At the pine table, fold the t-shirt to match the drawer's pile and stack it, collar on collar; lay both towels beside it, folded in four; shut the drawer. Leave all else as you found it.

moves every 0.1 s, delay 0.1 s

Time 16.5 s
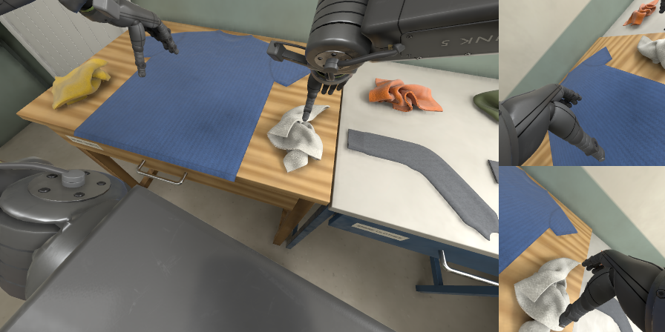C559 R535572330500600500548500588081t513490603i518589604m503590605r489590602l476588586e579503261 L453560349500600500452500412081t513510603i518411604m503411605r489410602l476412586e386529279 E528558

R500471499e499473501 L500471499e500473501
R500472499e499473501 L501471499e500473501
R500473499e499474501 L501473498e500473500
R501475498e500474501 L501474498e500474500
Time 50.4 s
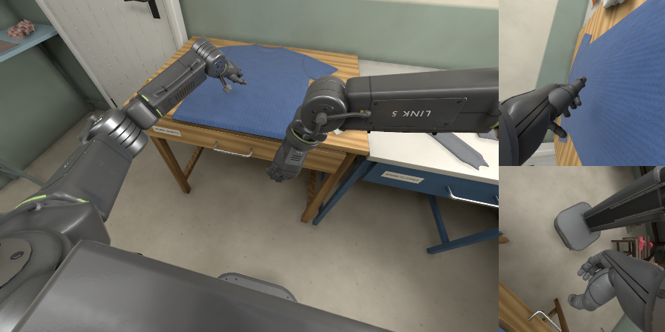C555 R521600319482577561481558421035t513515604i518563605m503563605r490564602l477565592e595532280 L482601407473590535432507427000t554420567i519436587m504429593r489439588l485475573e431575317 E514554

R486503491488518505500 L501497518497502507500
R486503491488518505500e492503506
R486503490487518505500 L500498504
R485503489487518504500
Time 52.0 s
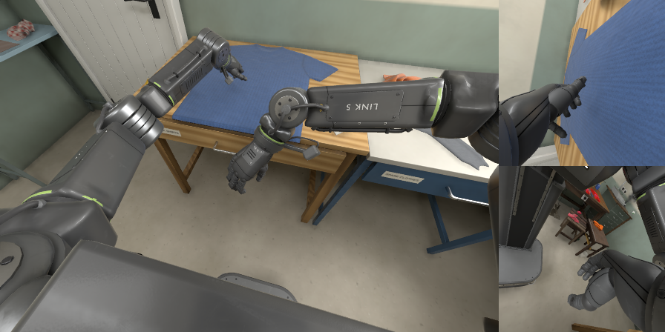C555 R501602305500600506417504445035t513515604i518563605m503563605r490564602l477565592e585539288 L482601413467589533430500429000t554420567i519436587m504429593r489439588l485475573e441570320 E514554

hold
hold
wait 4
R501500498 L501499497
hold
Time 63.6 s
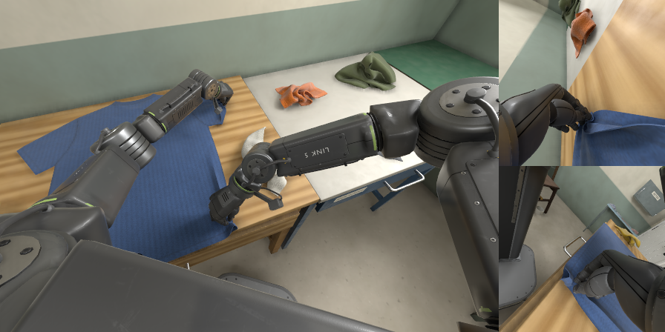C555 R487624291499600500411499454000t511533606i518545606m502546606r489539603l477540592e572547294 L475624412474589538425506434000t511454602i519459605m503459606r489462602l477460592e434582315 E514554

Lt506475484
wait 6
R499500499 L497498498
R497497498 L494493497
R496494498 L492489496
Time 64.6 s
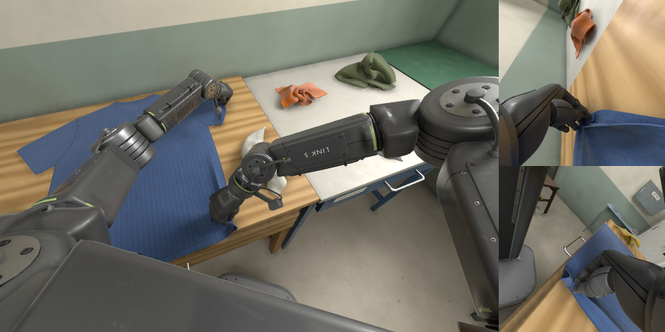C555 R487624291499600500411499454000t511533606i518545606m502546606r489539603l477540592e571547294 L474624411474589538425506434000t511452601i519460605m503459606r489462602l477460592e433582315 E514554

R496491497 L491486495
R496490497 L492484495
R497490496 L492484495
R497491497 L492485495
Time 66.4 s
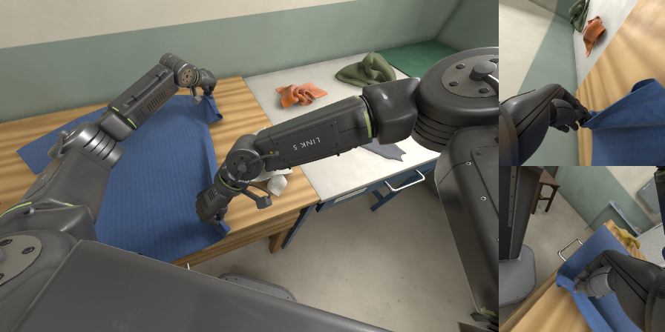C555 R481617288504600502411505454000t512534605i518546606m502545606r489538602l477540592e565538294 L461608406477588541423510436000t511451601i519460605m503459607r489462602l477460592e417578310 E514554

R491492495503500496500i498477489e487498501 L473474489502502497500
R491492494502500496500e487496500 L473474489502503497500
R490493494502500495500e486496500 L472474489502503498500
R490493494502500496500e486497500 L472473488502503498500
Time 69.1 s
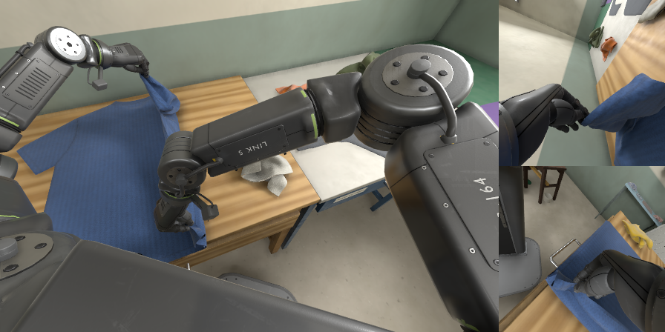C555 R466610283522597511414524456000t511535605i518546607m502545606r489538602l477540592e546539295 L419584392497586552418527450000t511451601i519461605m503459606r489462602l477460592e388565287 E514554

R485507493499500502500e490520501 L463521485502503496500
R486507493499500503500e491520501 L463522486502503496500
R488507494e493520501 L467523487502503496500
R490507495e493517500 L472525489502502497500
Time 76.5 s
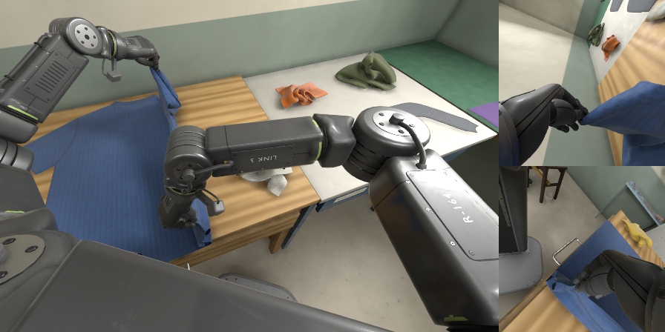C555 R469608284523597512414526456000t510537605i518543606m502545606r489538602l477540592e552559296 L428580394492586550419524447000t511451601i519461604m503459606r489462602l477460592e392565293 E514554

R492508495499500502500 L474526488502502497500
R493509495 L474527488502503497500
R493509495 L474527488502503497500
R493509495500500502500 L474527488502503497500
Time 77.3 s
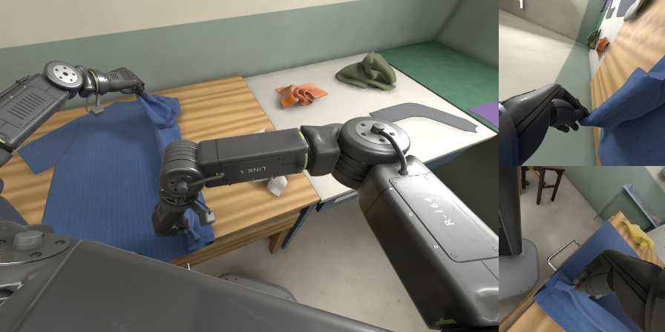C555 R464614282520598510413522456000t510537605i518543606m502545606r489538602l477540592e548563296 L411598388502584554418532453000t511451601i519461604m503459606r489462602l477460592e385566282 E514554

R493508495499500502500e494515497 L474528488502502497500
R493509495499500502500e494519496 L474528487502503497500e500511495
R492509495e493520495 L474528487502503497500
R492509495500500502500 L474527488502503497500
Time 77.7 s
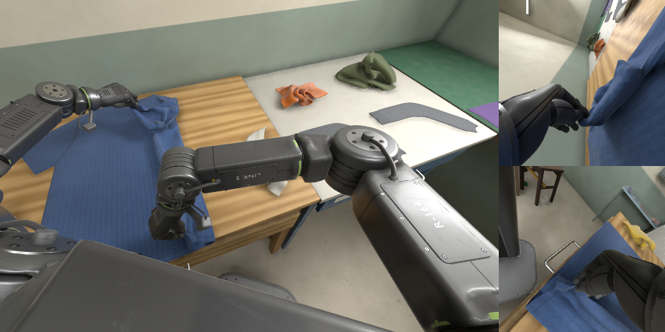C555 R461617280518598509413520455000t510537605i518543606m502545606r489538602l477540592e547567295 L402608384507582556418537456000t511451601i519461604m503459606r489462602l477460592e384569278 E514554

R492508495 L474527488502502497500
R492508495499500502500 L474527488502502497500
R493508495e493514495 L475526488502502497500e511525504
R494506496e494516495 L479519489
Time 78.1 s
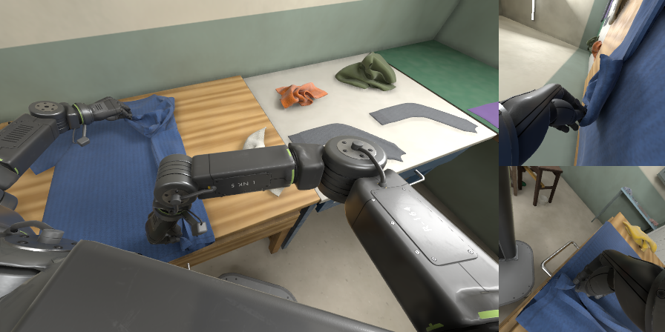C555 R458620279516598508413518455000t510537605i518543606m502545606r489538602l477540592e545571294 L395616382511581558418540459000t511451601i519461604m503459606r489462602l477460592e385575278 E514554

R495503496e494515495 L484511491
R496501496 L487504493
R497501496 L489501494
L493500495
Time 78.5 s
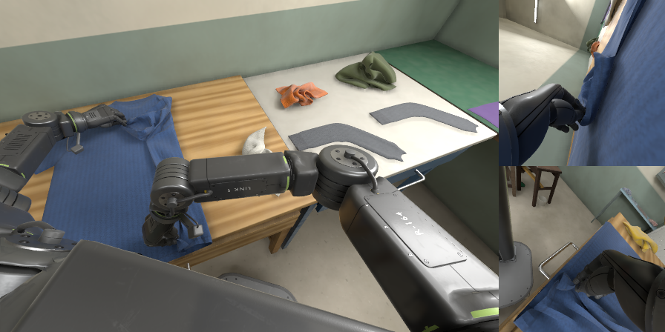C555 R456621278516598508412517455000t510537605i518543606m502545606r489538602l477540592e543576292 L388621379514580558418542461000t511451601i519461604m503459606r489462602l477460592e387579279 E514554

R499500498
hold
hold
hold
hold
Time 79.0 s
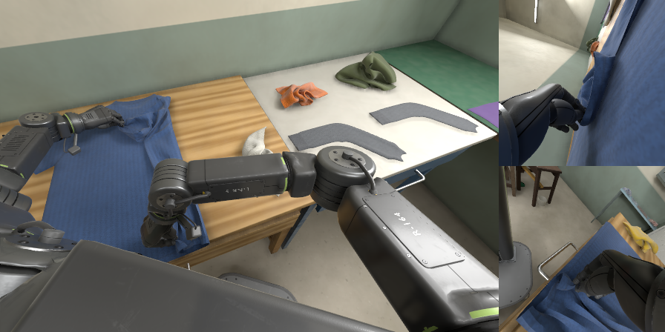C555 R456621278516598508412517455000t510537605i518543606m502545606r489538602l477540592e542576292 L386621378513580558418542461000t511451601i519461604m503459606r489462602l477460592e387579279 E514554

hold
R500499499500500501500
R496500498499500503500 L500499498
R491500496498500505500 L499499498
R488501495497500507500 L499500498
R487501494496500508500 L499500499
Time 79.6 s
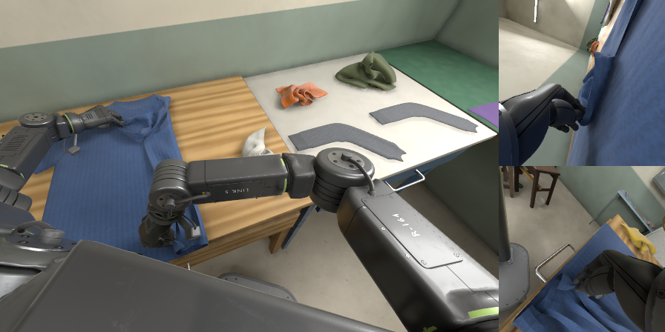C555 R454621277512599506412514455000t510537605i518543606m502545606r489538602l477540592e542577292 L386622378513580558418542461000t511451601i519461604m503459606r489462602l477460592e387579279 E514554

R491500496
R495500497
hold
hold
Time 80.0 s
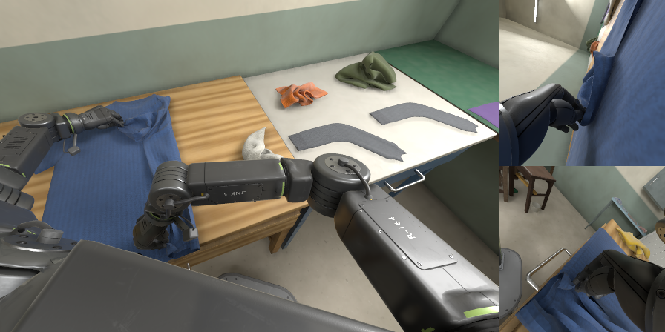C555 R450622276506600503411507454000t510537605i518543606m502545606r489538602l477540592e541580291 L385622378513580558418542461000t511451601i519461604m503459606r489462602l477460592e388580279 E514554

hold
Rt508534481i498480490 Lt505478486
Rt506523489i499489495m502495497r500505501l499504500 Lt504489493i498509495m500504496r499495501l498495501
Rt504500498i500506500m501506499r499513501l498514501 Lt502512502i500494500m500492499r499487501l498488501
Rt503483500i499516500m501513500r499523501l499523500 Lt502528503i501481501m500482499r499482500l499480500
Rt503479500i499516500m501512499r500515500 Lt503529504i501479501m501486500r500483499l501485499
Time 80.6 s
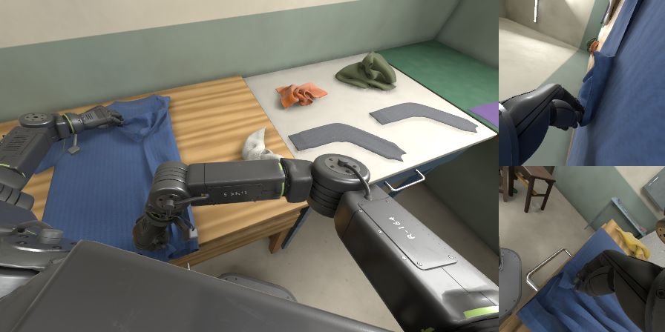C555 R450622276506600503411507454000t510537604i519546606m503549605r489546603l476548593e541580291 L385622378513580558418542461000t511451599i517460604m502455605r488454603l475453593e388579279 E514554

Rt502480500i499514499m501511500r501507499l501510499 Lt503534505i501477502m500490500r501490499l501491499
Rt500491500i500506499m500505500r501504499l501503499 Lt503531503i499481501m501493500r501494500l501494499
Rt500498500 Lt500510501i499495500r501497500
Ri500499500 Lt500504501i499501500
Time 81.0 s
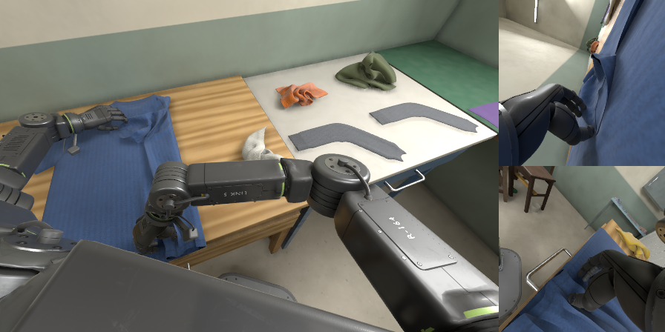C555 R450622276506600503411507454032t513517604i518561605m503561605r489559603l476562592e541580291 L385622378513580558418542461031t513482603i518437605m503442605r489440602l476439592e388579279 E514554

R500499499t500501500 L500500498i500500501m500501500r500501500l500501500
Lt501492499i500503500m500504499r500504500l500504500
Lt501484497i500507499m500506499r500505500l500505500
Lt501485497i500508499m500506499r500504500l500504500
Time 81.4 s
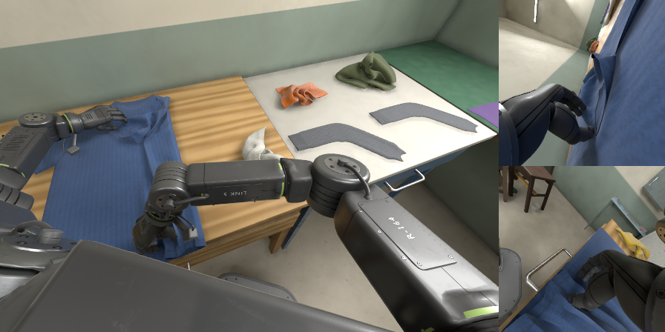C555 R450622276506600503411507455030t513518604i518560605m503561605r489561603l477562592e541580291 L385622378513580558418542461026t513479603i517438605m503442605r490441602l477440592e388579280 E514554

Lt501492499r500504500l500504500
Lt500500501m500503500r500505500l500505500
Lt499514503i500495501m500493501r500494500l500494500
R501499499 L501497498r500493500
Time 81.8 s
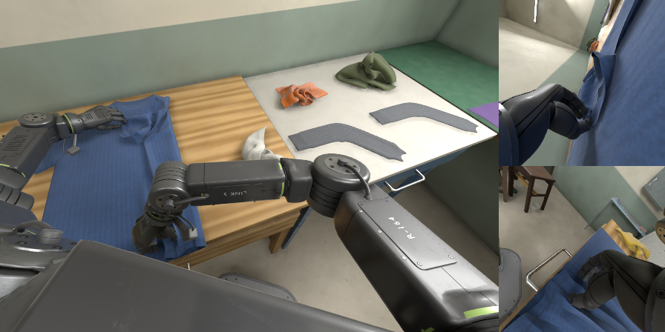C555 R450622276506600503411507454030t513518604i518560605m503561605r489561603l477562592e541580291 L385622378513580558418542461010t514469602i517445604m503447604r490447602l476445592e388579279 E514554

Lm500493501
R501498499
Lt500503500
R500497499 L501497498t500503500
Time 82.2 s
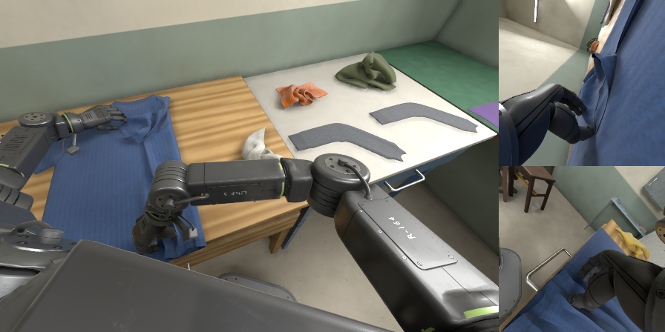C555 R450621276506600503411507454030t513518604i518560605m503561605r489561603l477562592e541580291 L385622378513580558418542461028t512480604i518440605m503440605r490439602l476437592e388579279 E514554

R499491501499500501500 L500489498499499501500t500503501
R498483503499500502500 L499479497498499502500
R497477504499500503500 L498472496497498504500t500500501
R497474504499500503500 L498469495497498504500t500499500
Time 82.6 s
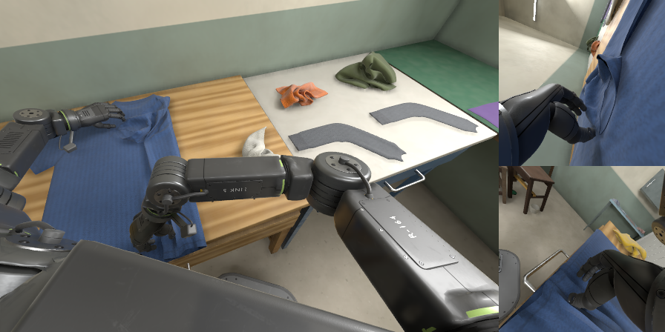C555 R450618277505600502411506454030t513518604i518560605m503561605r489561603l477562592e541579291 L385618378512581557418540459031t512484605i518440605m503440605r490439602l476437592e386577278 E514554

R497473504499500503500e498486504 L499469495497498504500
R497473505499500503500e498476507 L499469495497497504500
R497473505499500503500e500471508 L499468495497497504500
R497475505499500502500e499471507 L499470495497498504500
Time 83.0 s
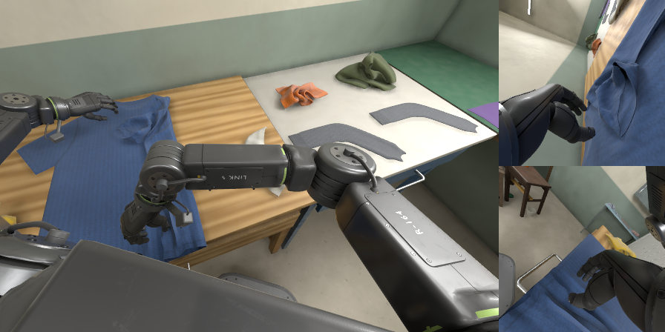C555 R448610279502600501411502454030t513518604i518560605m503561605r489561603l477562592e541574292 L384608377506584554418535455030t512482605i518440605m503439605r490439602l476437592e382569275 E514554

R498482503499500502500e498481504 L499478496498499503500
Re498489502 L500488497
hold
hold
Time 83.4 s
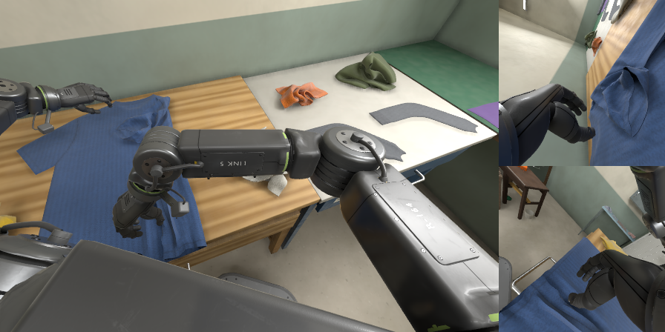C555 R447604280500600500411500454030t513518604i518560605m503561605r489561603l477562592e541567294 L383602376503585552417531453030t512482605i518440605m503439605r490439602l476437592e380562274 E514554

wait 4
L501498497
hold
hold
L501499497
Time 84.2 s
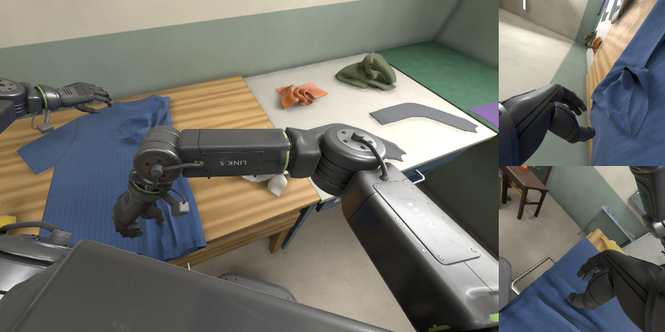C555 R447604280500600500411500454030t513518604i518560605m503561605r489561603l477562592e541566294 L383602376503585552417531453030t512482605i518440605m503439605r490439602l476437592e380561274 E514554

L501499497
hold
hold
L513500499497497502500t500494500i500505500m500505500r500505500l501505500
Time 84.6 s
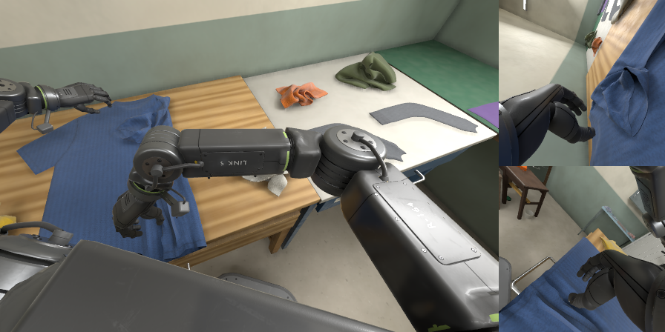C555 R447604280500600500411500454030t513518604i518560605m503561605r489561603l477562592e541566294 L383602376503585552417531453030t512482605i518440605m503439605r490439602l476437592e380561273 E514554

L526501500495494503500
L536502501493493504500t500494500i500505500m500505500r500505500l500505500
L539502501492493504500t500495500i500505500m500505500r500505500l500505500
L540503501492493505500t500499499i500501500m500501500r500505500l500505500
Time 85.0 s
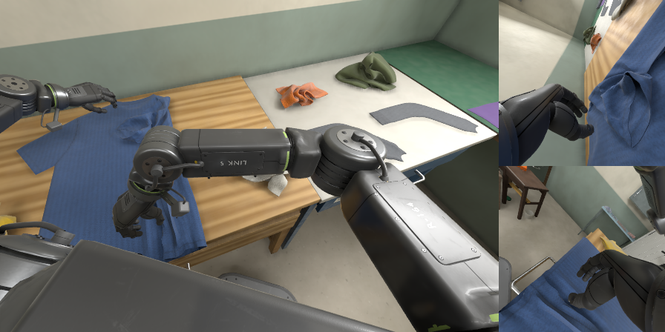C555 R447604280500600500411500454030t513518604i518560605m503561605r489561603l477562592e541566294 L389603377498588548419526448020t512477605i517445605m503444605r490444602l477442592e380557273 E514554

L540502502492492505500t501490497i500504499m500502499
L540502502493492504500t500497500i500502500m500502500
L540502503493492504500t500494498i500504499m500502499
L539502503493492504500t501488496i500507498m500504499
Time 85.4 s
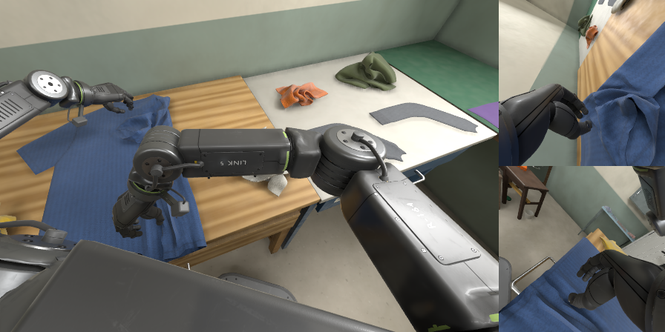C555 R447604280500600500411500454030t513518604i518560605m503561605r489561603l477562592e541566294 L402604377489592539422516439010t513470603i517448605m503447605r490449602l477447592e380559274 E514554

L537503503493492505500t500502501i500500501m500501501
L527510501495494504500t500499500i500501500m500500501
L516519499t499508503i500497501
L507526497
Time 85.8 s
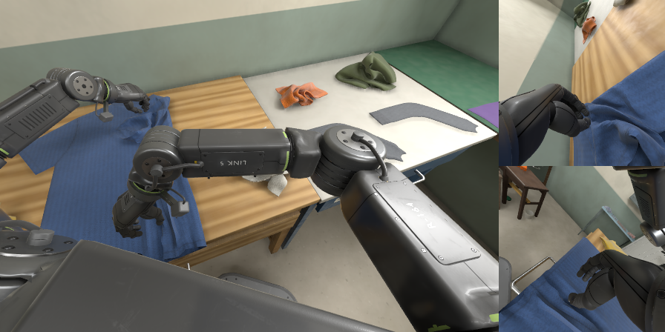C555 R447604280500600500411500454030t513518604i518560605m503561605r489561603l477562592e541566294 L413606378481594530427508432005t513467603i518451605m503449605r490449602l477447592e383566279 E514554

L504529496
L503530495
L502528494
L496521489
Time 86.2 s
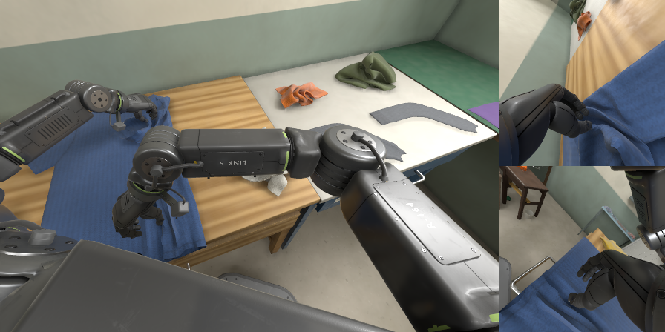C555 R447604280500600500411500454030t513518604i518560605m503561605r489561603l477562592e541566294 L415615377480594529428507431010t512472605i518450605m503449605r490449602l477447592e384570279 E514554

L489511482
L484504477
L482501475
L482500475
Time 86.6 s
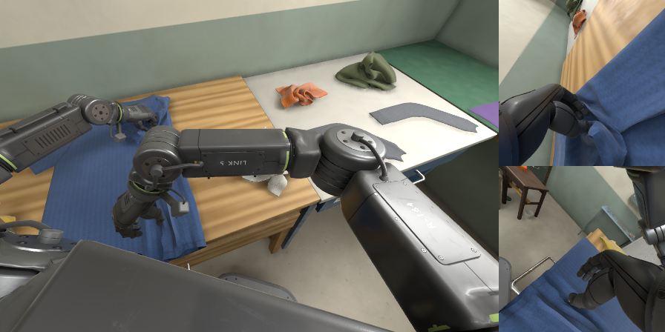C555 R447604280500600500411500454030t513518604i518560605m503561605r489561603l477562592e541566294 L412621373480594530428507431010t512472605i518450605m503449605r490449602l477447592e382566275 E514554

R501499499 L482500475
L482500475
L482499475
L481499475
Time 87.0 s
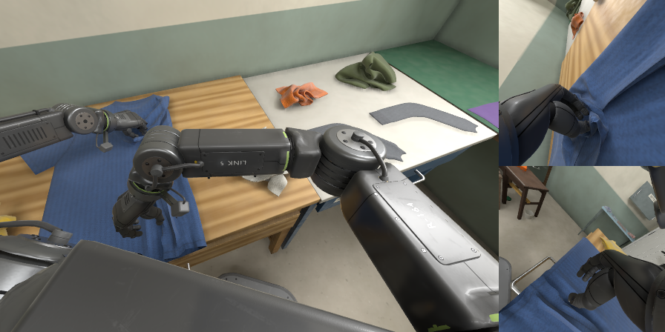C555 R447604280500600500411500454030t513518604i518560605m503561605r489561603l477562592e541566294 L406622365481594530428507431010t512472605i518450605m503449605r490449602l477447592e379551272 E514554

L481500475
L480500475
L481500474
L481500474
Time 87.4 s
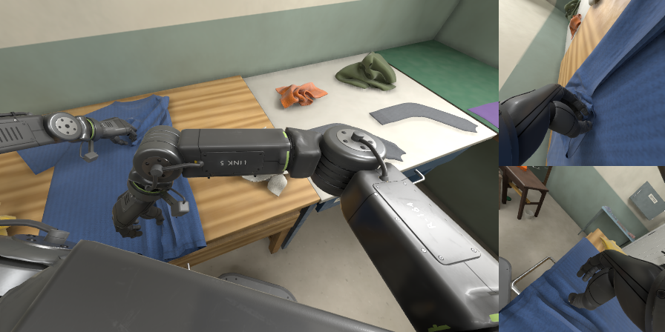C555 R447604280500600500411500454030t513518604i518560605m503561605r489561603l477562592e541566294 L400622357480593530428507431010t512472605i518450605m503449605r490449602l477447592e379541268 E514554

L482498476
L483490487501502499500
L484480500503504499500
L485473510505505499500
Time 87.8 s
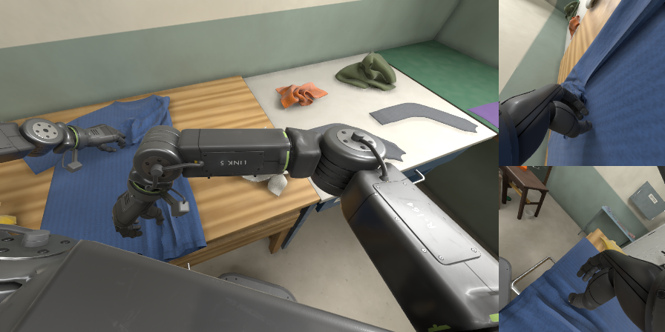C555 R447604280500600500411500454030t513518604i518560605m503561605r489561603l477562592e541566294 L393621350481593530428507431010t512472605i518450605m503449605r490449602l477447592e377539261 E514554

L486470514506506499500
L486469515507506498500
L486468515507506498500
L486468515507506498500
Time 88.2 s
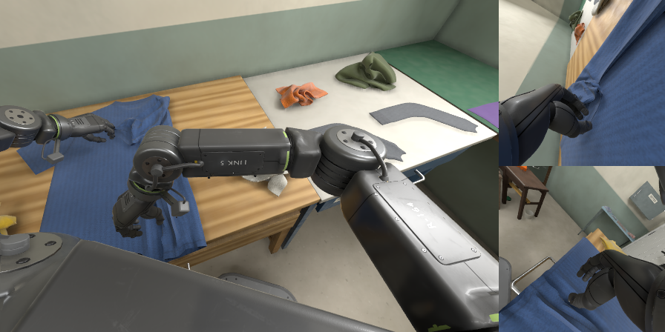C555 R447604280500600500411500454030t513518604i518560605m503561605r489561603l477562592e541566294 L388612354485592537424512437010t512472605i518450605m503449605r490449602l477447592e376542258 E514554

L487470513507506499500
L491478509
hold
L499494501
